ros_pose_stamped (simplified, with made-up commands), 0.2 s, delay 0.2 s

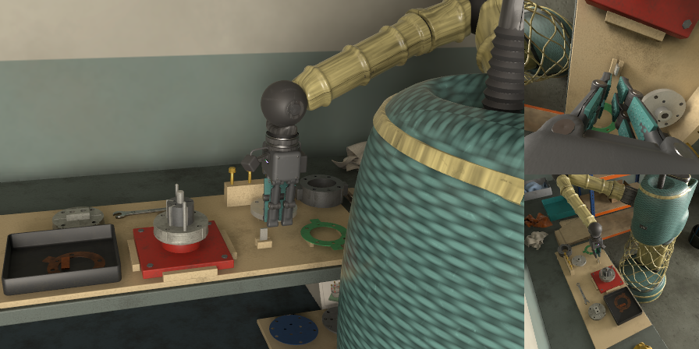R 542 -170 78, 0 1 -100, 89 -46 0, 13. Base. Camera -247 658 642, 66 -65 -38, -69 -72 3
pose: {position: {x: 0.5424, y: -0.1700, z: 0.0782}, orientation: {x: -0.854, y: -0.521, z: -0.003, w: 0.003}}
gripper: {position: 0.0130}
base: {forward: 0.0000, left: 0.0000, turn_left: 0.000}

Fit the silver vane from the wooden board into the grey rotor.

pose: {position: {x: 0.5426, y: -0.1712, z: 0.0671}, orientation: {x: -0.856, y: -0.517, z: -0.003, w: 0.003}}
base: {forward: 0.0001, left: 0.0000, turn_left: 0.000}
